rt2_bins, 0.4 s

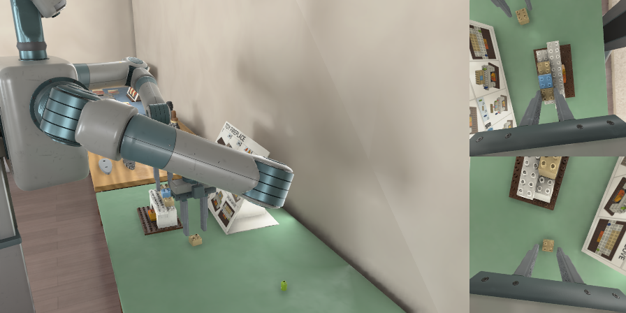R 404 -137 52, 0 0 -100, 99 -11 0, 47. L 417 101 105, 1 -1 -100, -97 25 -1, 30. Base. Camera -115 -1091 675, 54 77 -34, 82 -58 0

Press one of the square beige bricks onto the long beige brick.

0 128 128 128 128 128 128 161 128 128 125 128 128 128 214 128 128 128
